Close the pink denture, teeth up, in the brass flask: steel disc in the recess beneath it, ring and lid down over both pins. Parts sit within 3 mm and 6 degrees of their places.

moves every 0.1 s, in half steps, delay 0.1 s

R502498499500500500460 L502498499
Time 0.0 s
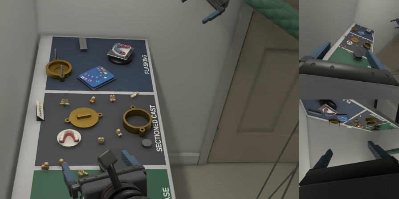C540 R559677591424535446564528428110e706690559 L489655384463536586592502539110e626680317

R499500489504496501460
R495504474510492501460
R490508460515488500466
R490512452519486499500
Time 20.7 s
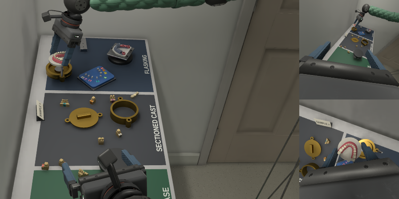C540 R443709543474594477433500575072e579652593 L489655385463536586592502539110e627680317

R490508559500464500500
R491534547500470500500
R495558534502478501500
R500564516
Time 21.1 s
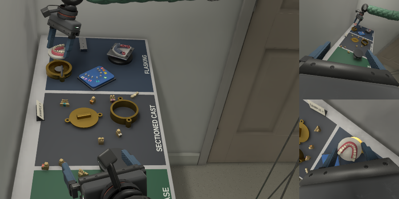C540 R440715555481594471417500556072e576650592 L489655385463536586592502539110e627680317

R503556505
R504534499
R502516499
R502504499
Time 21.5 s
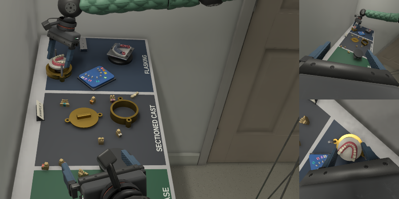C540 R440726557482594471416500554072e575653588 L489655385463536586592502539110e627680317

R502502499500498500500
hold
hold
hold
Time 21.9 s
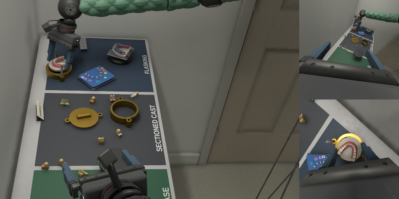C540 R440727557482594471415500553072e575653588 L489655385463536586592502539110e627680317

hold
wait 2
R505494495
hold
R503494497
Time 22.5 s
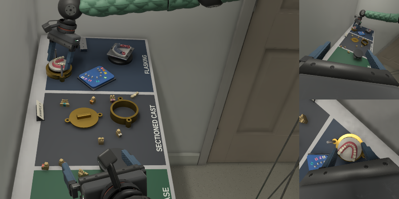C540 R440727557482594471415500553072e575653588 L489655385463536586592502539110e627680317

hold
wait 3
R502498499499500502500
R502502499
R502504499
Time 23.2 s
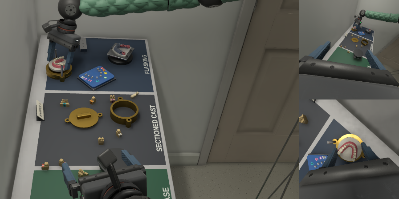C540 R440728557481594471415500553072e575654588 L489655385463536586592502539110e627680317

R502506499
R502506499
R502506499
R502506499
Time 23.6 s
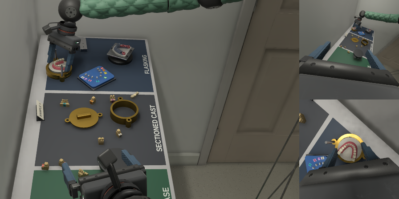C540 R440730557481594471415500553072e575654587 L489655385463536586592502539110e627680317

R502494499
hold
hold
hold
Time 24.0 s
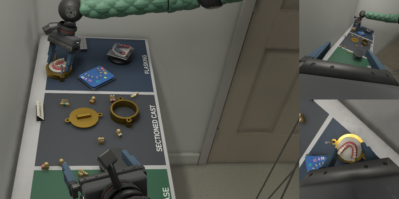C540 R440730556481594471415500553072e575654587 L489655385463536586592502539110e627680317

hold
hold
R504496499500500500510
R502496499500500500509
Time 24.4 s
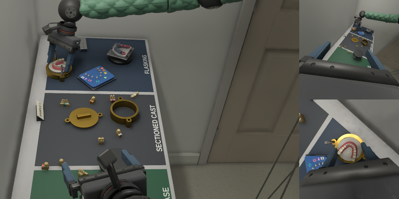C540 R440729557481594471415500553072e575654587 L489655385463536586592502539110e627680317

hold
hold
hold
hold
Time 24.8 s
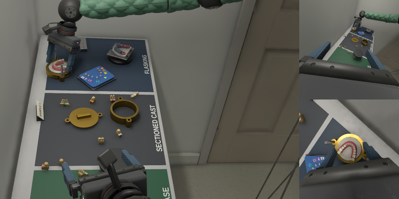C540 R440730557481594471415500553081e575654587 L489655385463536586592502539110e627680317

hold
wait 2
R502476499
R504456499
R505434497502502501500
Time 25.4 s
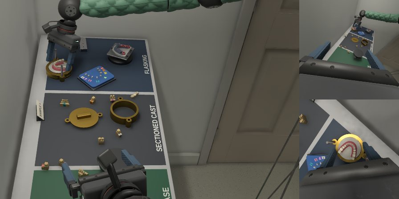C540 R440725557481594471415500553081e576653589 L489655385463536586592502539110e627680317

R510422492500506500500
R529432477500516500500
R549458457501528498529
R559478450501534498500
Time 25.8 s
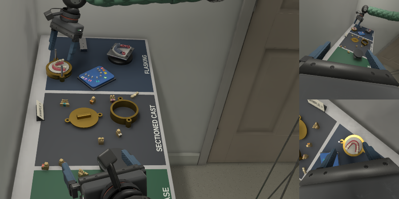C540 R446712552478594474422499563081e582651596 L489655385463536586592502539110e627680317

R560490448500536500500
R560498448498536499500
R560498448499536498500
R562498448501536498500
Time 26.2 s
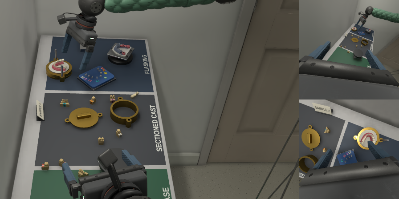C540 R459712541473594481443500582110e592656600 L489655384463536586592502539110e627680317

R562498448501536498500
R562498448501536498500
R561496450501536498500
R562496448499536498500
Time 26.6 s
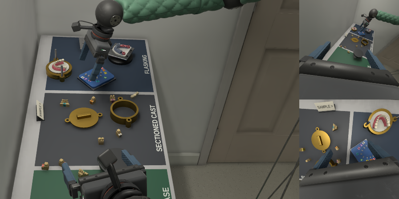C540 R472712530469595490468500595110e599661600 L489655385463536586592502539110e627680317

R561498450501536498500
R564500449501536498500
R562498448501536498500
R564498447501536498500
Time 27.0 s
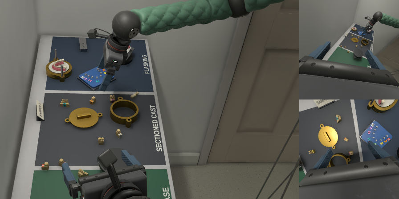C540 R486712519469595498495500600110e604668596 L489655384463536586592502539110e627680317

R564500449501536498500
R563508451501536498500
R560520454500534500500e514540456
R545538464500526500500
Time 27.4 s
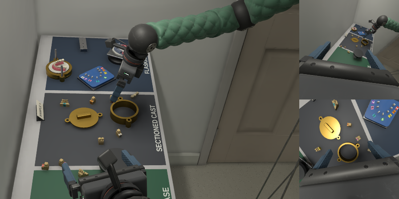C540 R499714509470595507522500598110e610677588 L489655384463536586592502539110e627680317

R529550477501516498500
R515542490501508498500
R507528496
R502512501
